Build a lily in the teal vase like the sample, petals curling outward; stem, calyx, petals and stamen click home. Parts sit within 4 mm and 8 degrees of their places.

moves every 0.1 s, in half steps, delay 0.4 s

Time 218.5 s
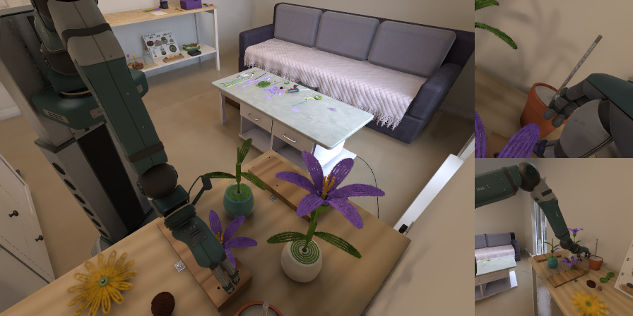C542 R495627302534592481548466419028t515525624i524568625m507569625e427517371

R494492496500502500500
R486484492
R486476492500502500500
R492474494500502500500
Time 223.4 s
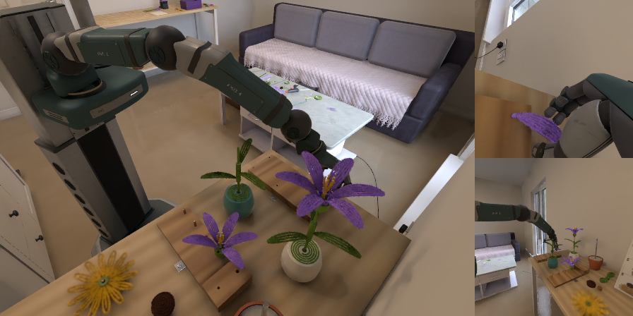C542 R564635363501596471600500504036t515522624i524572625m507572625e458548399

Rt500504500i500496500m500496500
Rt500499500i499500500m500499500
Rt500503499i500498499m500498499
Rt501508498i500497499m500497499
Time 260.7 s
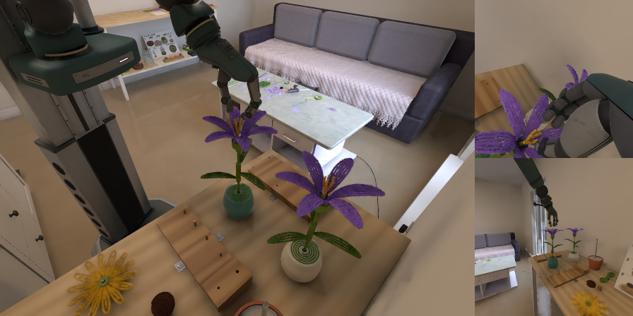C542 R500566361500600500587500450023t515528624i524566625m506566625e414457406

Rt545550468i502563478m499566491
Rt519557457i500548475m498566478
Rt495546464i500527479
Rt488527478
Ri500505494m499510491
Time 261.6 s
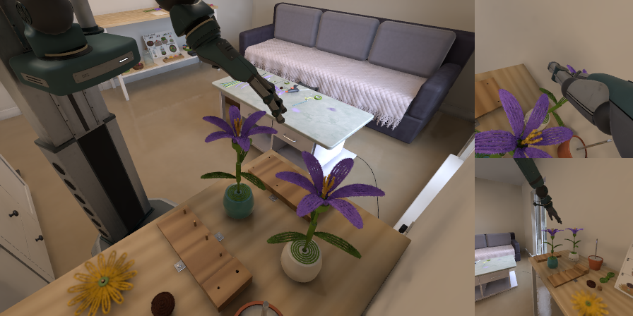C542 R500566361500600500587500450028t559602574i527642598m505650606e414457406

R508528498490500482500t500501499m500503497
R512538496486498476500m500502497
R514544496482498472500m500501498
R514546498482498470500
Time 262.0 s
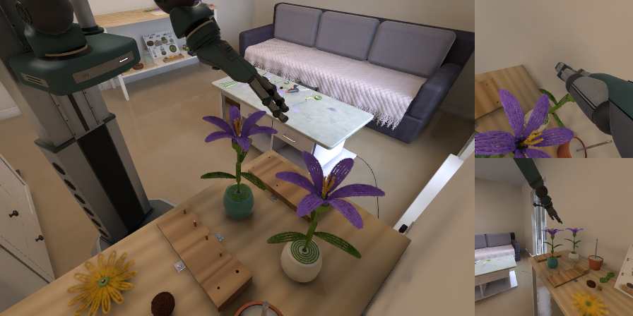C542 R500567361503600498587497450029t556603575i527643597m505652604e415458406

R514548498482500468500m500501498
R514546496484500470500m500502497
R514542496484500472500
R512536498486500476500m500503497
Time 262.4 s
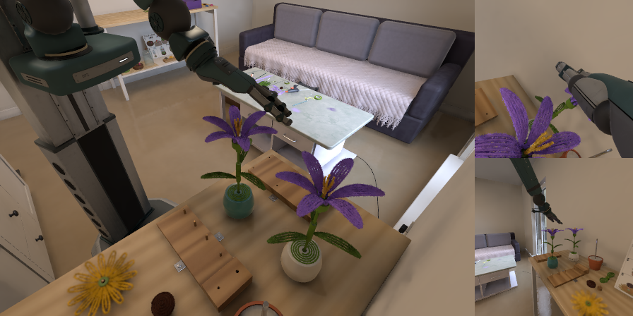C542 R503575360520597488585476452029t556604574i527643597m505652604e421462403

R508526498490500482500
R506514498494500490500m500503496
Rm500502497
Rm500500499
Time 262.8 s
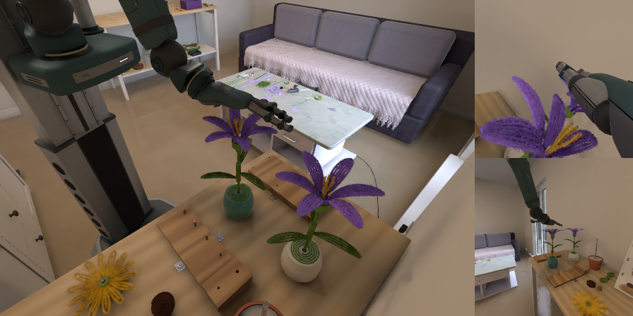C542 R507584359540589478578455457028t556604574i527643597m505651605e431471397

Rm500499501
Rm500499501
R498504500
R498514500
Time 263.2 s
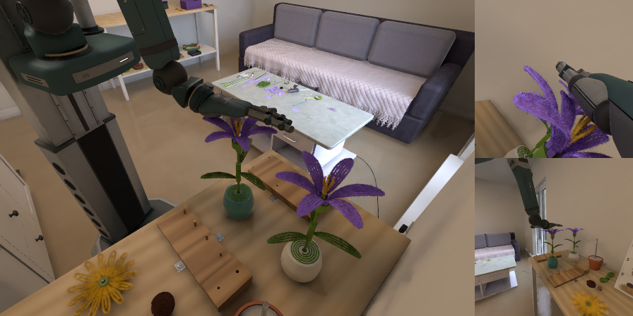C542 R508587358545585475575448458030t556604574i527643597m505654601e433474396

R498518500
R500516500
R500514500500500498500
R500514500
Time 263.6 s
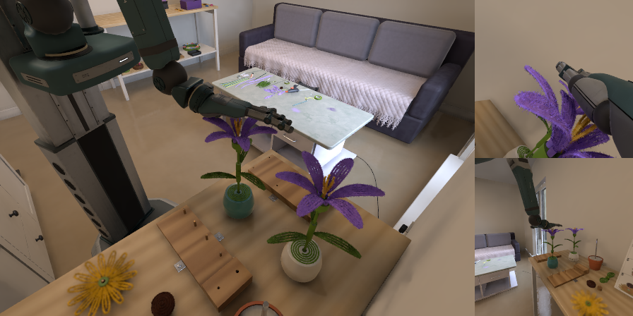C542 R508588359545586475575448458029t556604574i527643597m505653602e434475396

R502518500
R502522498
R502526500
R502532500
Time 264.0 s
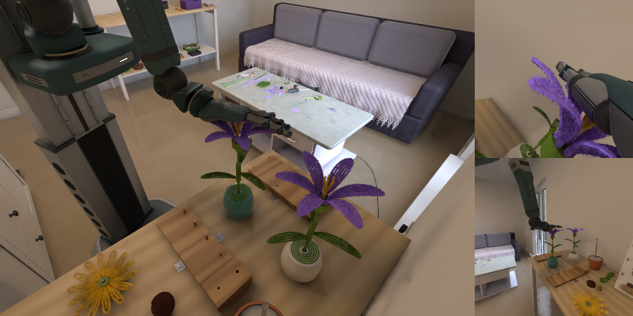C542 R508590359546585475574448458029t556604574i527643597m505653602e435477395

R504532500
hold
hold
hold
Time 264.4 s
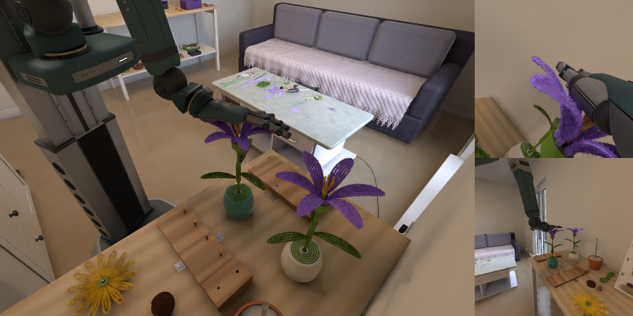C542 R507590359545586475575449458029t556604574i527643597m505653602e435477395

R504526502
R506522502
R506516502
R504512502
R504506502
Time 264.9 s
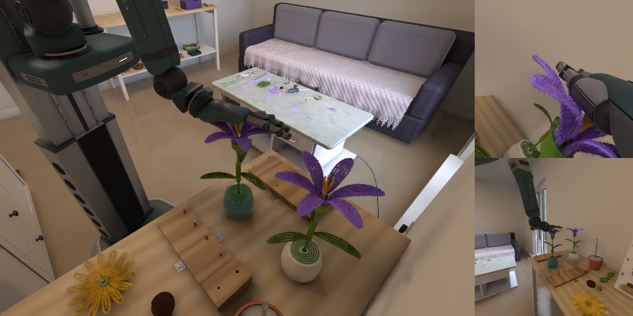C542 R507590358544586475576450458029t556604574i527643597m505653602e435477395

R504502502
R504498504
R504492504
R504484504
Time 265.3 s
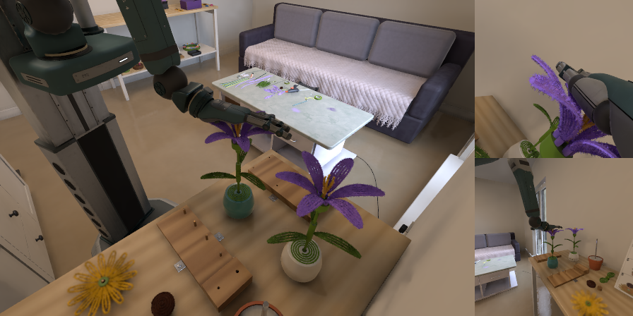C542 R507590358544586475575449458029t556604574i527643597m505653602e435476395

R502480502
R500486502
hold
hold
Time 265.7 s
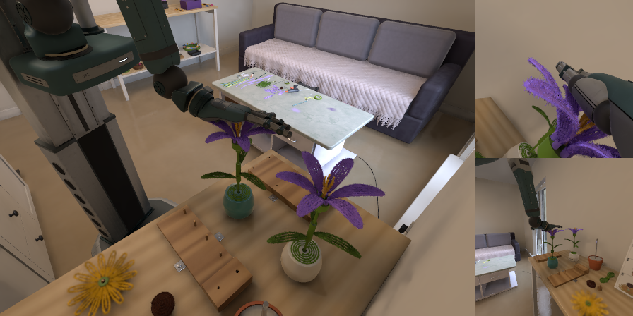C542 R508588358545585475574448458029t556604574i527643597m505653602e434476395

hold
R498480502
R490462506
R462454528500498500500
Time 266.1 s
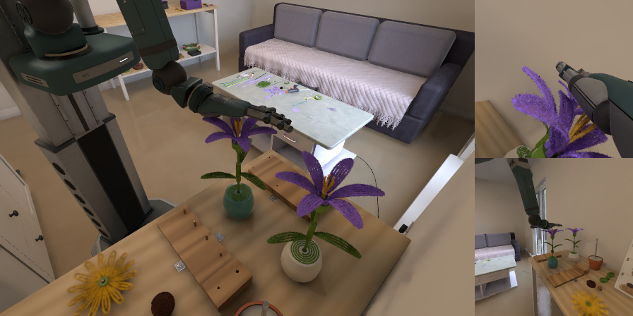C542 R508587359546585475574448458029t556604574i527643597m505653602e433474396

R430460547500498502500
R404462547502502506500
R390460529506506510500
R394450493510514514500
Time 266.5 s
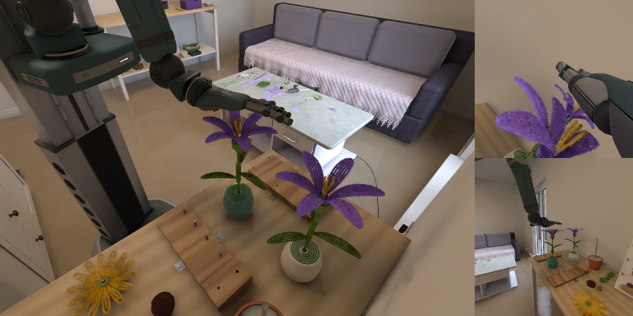C542 R505580361546585475574448459029t556604574i527643597m505653602e428469399

R406442463512520518500
R419434441514522520500
R427432429514524520500
R431430425514524520500
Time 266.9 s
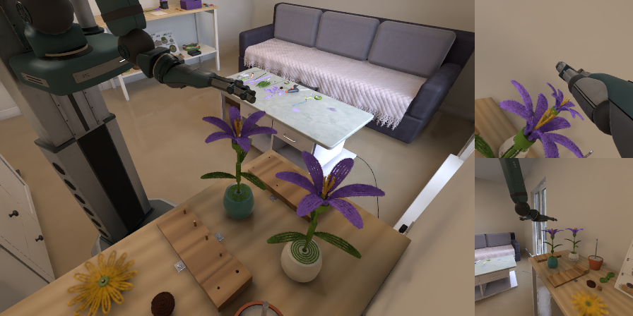C542 R484572366540588476575453454029t556604574i527643597m505653602e412456406

R431430423516526518500
R429430423516526518500
R431434425516524516500
R445448439512518514500
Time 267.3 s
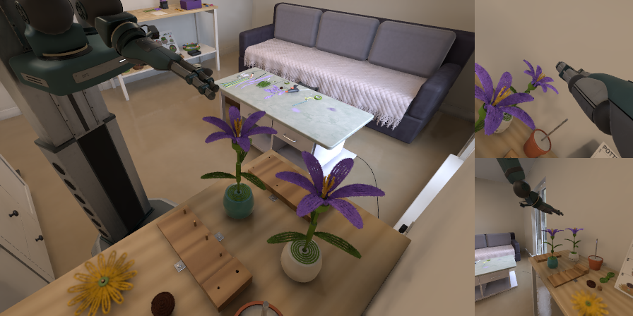C542 R467557352522596480571470436029t556604574i527643597m505653602e392448415

R460464458508512510500
R478482476504508504500
R490492488
hold
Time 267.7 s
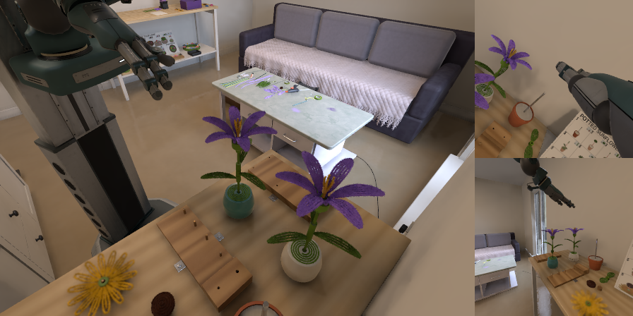C542 R456546341511599487563483425029t556604574i526643597m505653602e383447421

R498500498
hold
hold
hold
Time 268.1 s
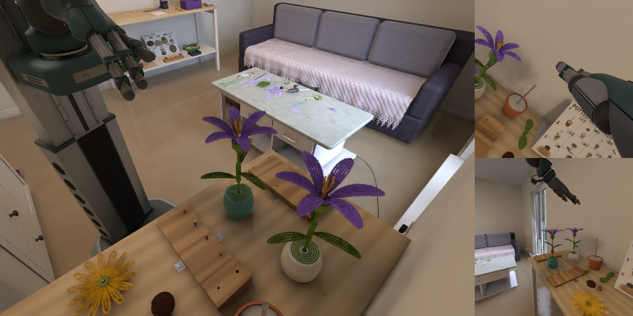C542 R453543338509599489561486422029t556604574i526643597m505653602e382447422

hold
hold
hold
hold
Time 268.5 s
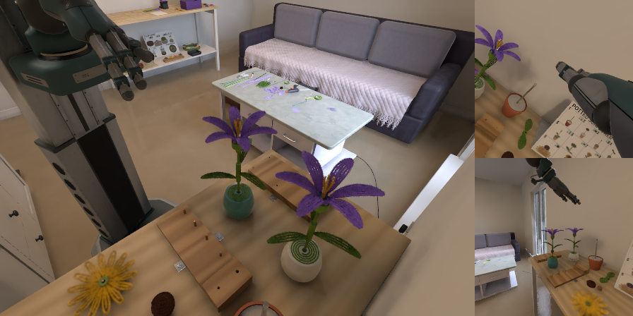C542 R453543338509599489561486422029t556604574i526643597m505653602e382447422

hold
hold
hold
hold
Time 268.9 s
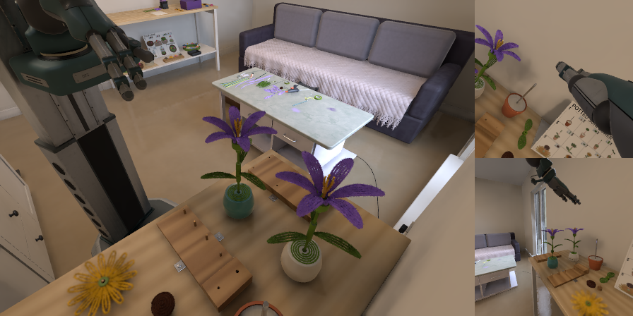C542 R453543338509599489561486422029t556604574i526643597m505653602e382447422

done
